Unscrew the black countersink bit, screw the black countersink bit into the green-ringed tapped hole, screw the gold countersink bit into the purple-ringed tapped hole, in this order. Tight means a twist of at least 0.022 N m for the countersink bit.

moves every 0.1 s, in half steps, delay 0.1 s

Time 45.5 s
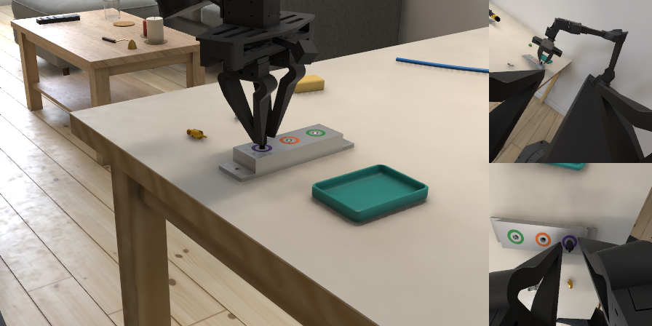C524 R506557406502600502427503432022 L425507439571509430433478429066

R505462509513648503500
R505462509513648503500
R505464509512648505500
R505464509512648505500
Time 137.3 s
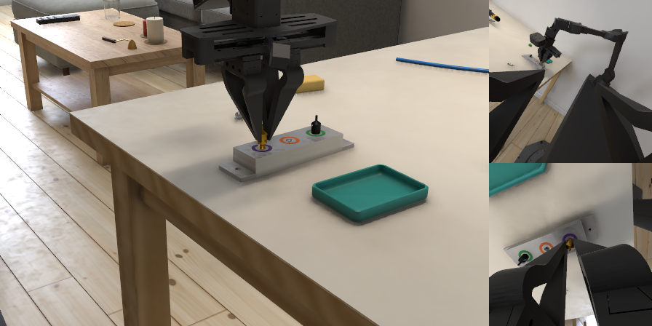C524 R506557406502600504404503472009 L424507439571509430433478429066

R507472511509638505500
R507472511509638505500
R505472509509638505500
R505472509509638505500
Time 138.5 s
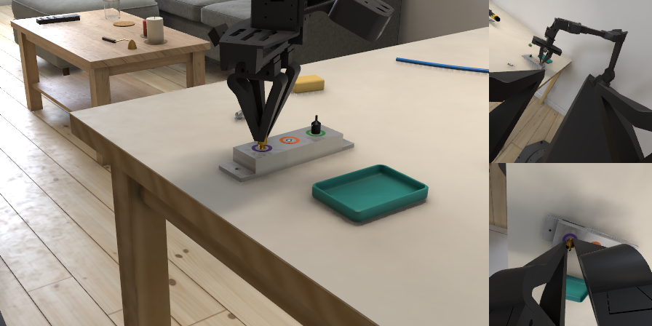C524 R507557406502600503556497583009 L425507439571509430433478429066

R501472508510638503500
R500472510510634503500
R500472510510620503500
R501472511510600500500
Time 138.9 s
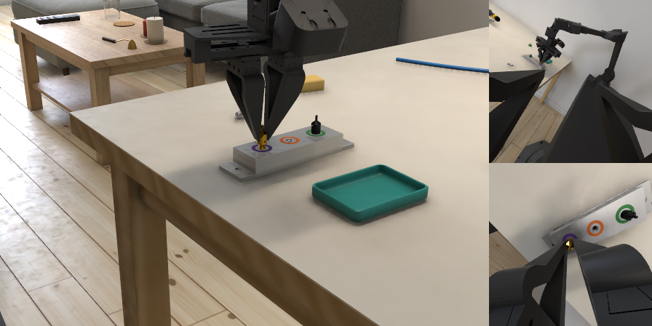C524 R507558405501600502599498517009 L424507439571509430433478429066

R502472510508564499500
R502472510510532498500
R502472510508510496500
hold
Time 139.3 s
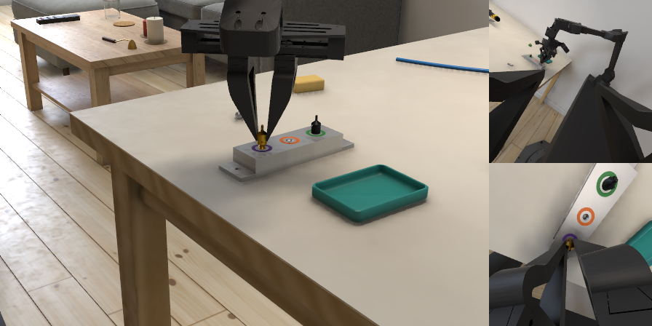C524 R506558405501600502598499481009 L424507439571509430433478429066

hold
R502472510508500496513
hold
R502472510
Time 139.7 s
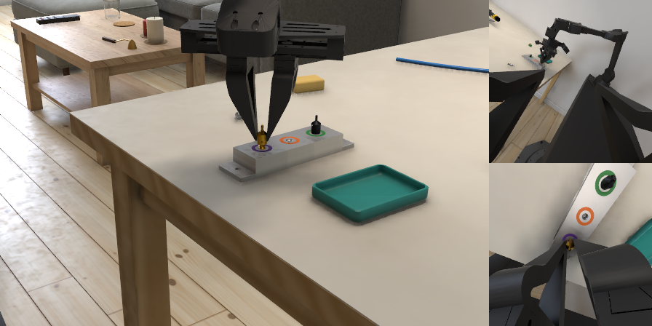C524 R506558406502600503598499480022 L424507439571509430433478429066

hold
R502470507507492498500
R502470507505452497500
R502468507504404493500
R502466507502368491500
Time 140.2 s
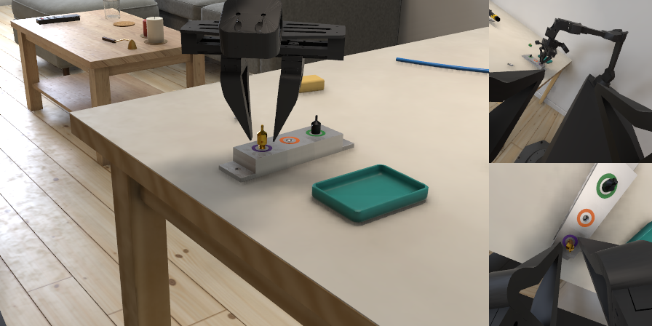C524 R506558406502600503600499494022 L424507439571509430433478429066

R502464507503354490500
R502462510503352490500
R502460510505352491500
R502460510505352491500
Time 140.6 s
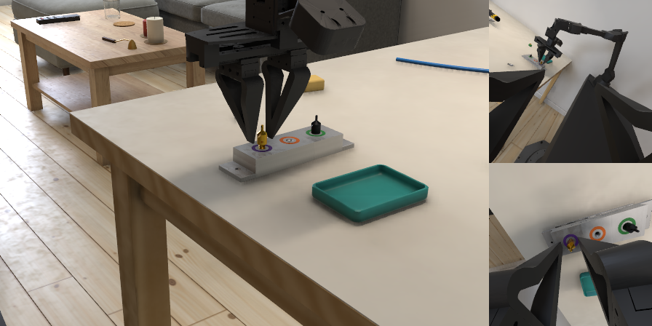C524 R506558405502600503571497571022 L424507439571509430433478429066

R502460510505352491500
R502460510505352491500
R502462510505352491500
R502462510505352491500
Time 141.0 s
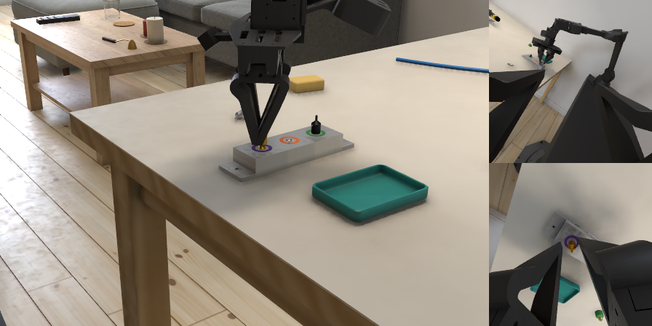C524 R506558405501600503491497600022 L424507439571509430433478429066

R502462510505352491500
R502462510505352491500
R502462510505352491500
R502462510506352489500
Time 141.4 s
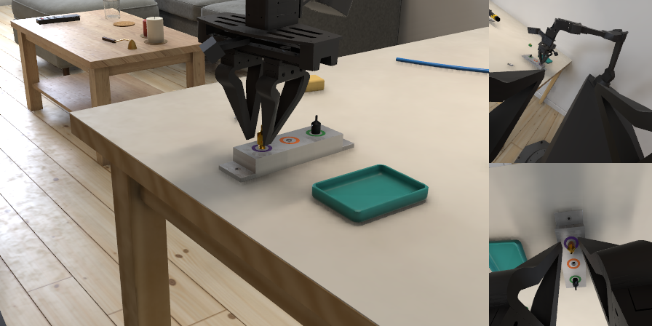C524 R506558405501600503417500556022 L424507439571509430433478429066

R502462510506352489500
R502462510506352489500
R502464510503352490500
R502464510503352490500
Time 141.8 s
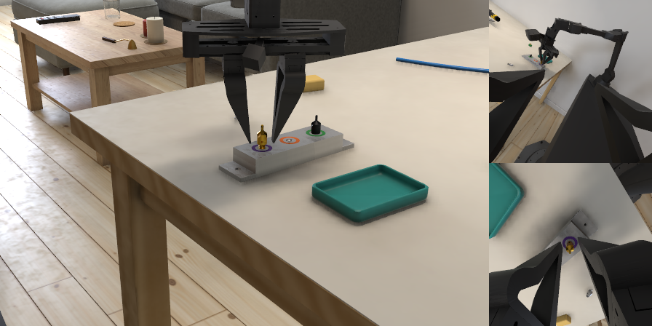C524 R506557405501600503404502473022 L424507439571509430433478429066

R502464510503352490500
R502464510503352490500
R501464511506352489500
R501464511506352489500
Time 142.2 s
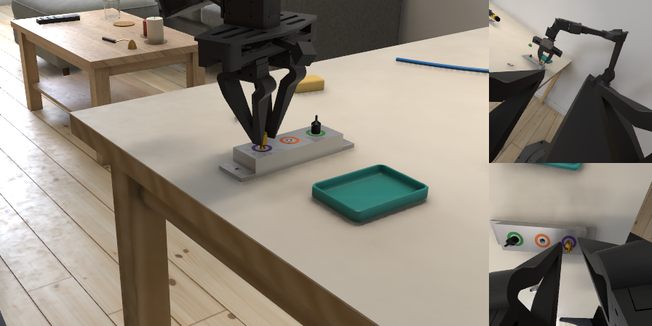C524 R506557405502600503459503409022 L424507439571509430433478429066

R501464511506352489500
R501462508503352490500
R501462508503356490500
R501462508505372491500
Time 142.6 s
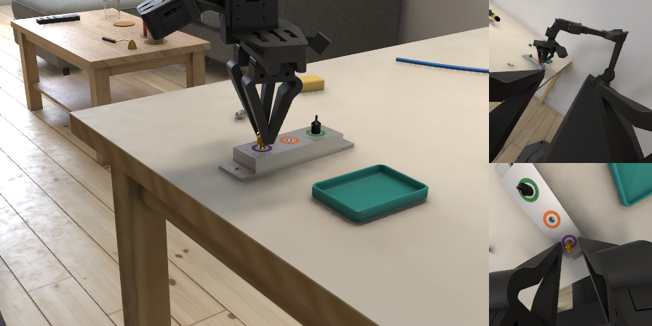C524 R506558405502600503544502410022 L424507439571509430433478429066

R501462508505394491500
R501464508505432494500
hold
hold
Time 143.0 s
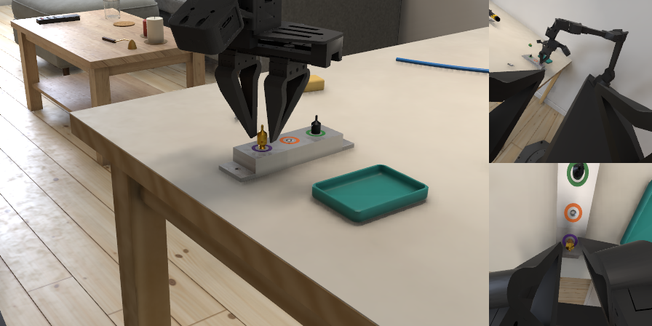C524 R506557405502600503586500448022 L424507439571509430433478429066

hold
R501464508508498496478
hold
hold
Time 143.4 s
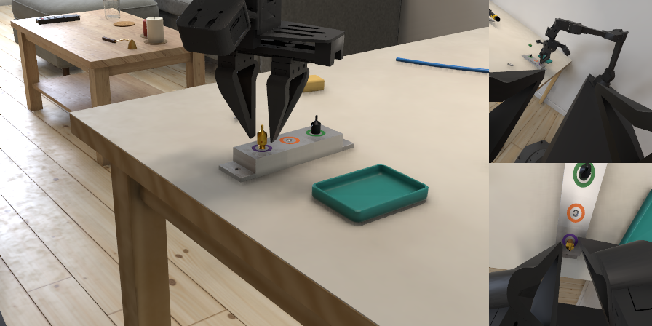C524 R506557405502600503586500450010 L424507439571509430433478429066

hold
R502466510508524499500
R501470511509568502500
R503472513510610503500
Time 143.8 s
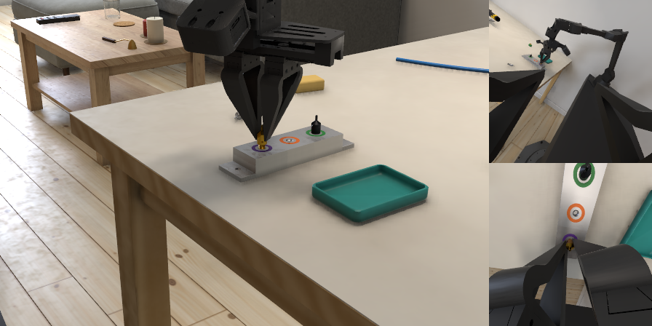C524 R506557405502600503583500445008 L424507439571509430433478429066

R503472513509632505500
R503472513509636505500
R503472513509638505500
R503472513509638505500
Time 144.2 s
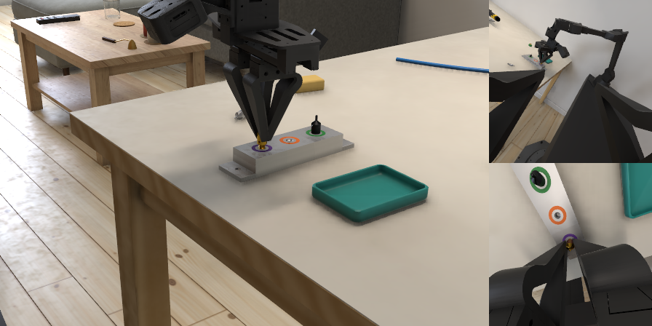C524 R506557406502600503523503403009 L424507439571509430433478429066

R504472514509638505500
R504472514509638505500
R504472514509638505500
R505472512509638505500
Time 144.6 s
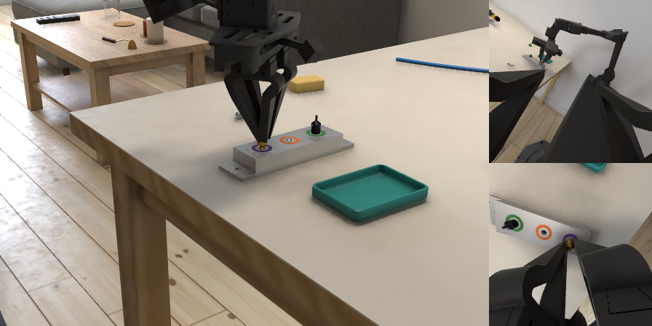C524 R506558406502600504445504417009 L424507439571509430433478429066

R505472512509638505500
R505472512509638505500
R507472511509638505500
R507472511509638505500
